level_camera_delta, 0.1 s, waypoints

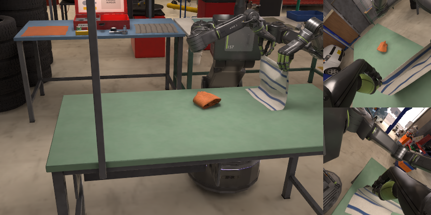R 547 522 1784, -1 100 -1, 99 1 16, 0, tips 14 40 125, 22 51 126, 4 52 126, -13 47 122, -27 49 109. L 581 525 1559, 1 100 0, 99 -1 14, 0, tips 16 -40 124, 21 -53 126, 4 -50 125, -13 -47 122, -28 -48 109. Base. Camera 1529, 1 43 90, 100 -1 0

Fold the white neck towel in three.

R540545506500501499500t506539478i497478489m501488494r500499500l500500500 L539544505500500502500t504466481i498522489m501510495r500500500l500500500 B500500500
